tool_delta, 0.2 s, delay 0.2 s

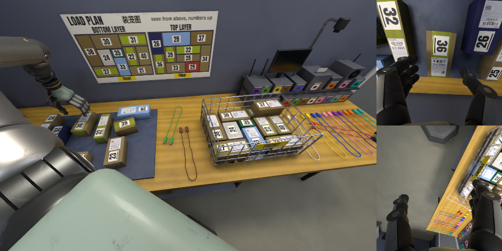R 453 218 113, 0 100 0, -54 0 84, 126, tips 0 -75 145, 23 74 147, 0 74 147, -23 74 147. L -586 478 515, 0 100 0, -100 0 -10, 86, tips 0 52 145, 23 -51 147, 0 -51 147, -23 -51 147. Base. Head 29 49. Camera 614, 0 75 66, 100 0 0

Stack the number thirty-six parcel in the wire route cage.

R499500501500500500500i500500500m500500500r500500500 L501500566500500500501t500500500i500500500m500500500r500500500 B500500500
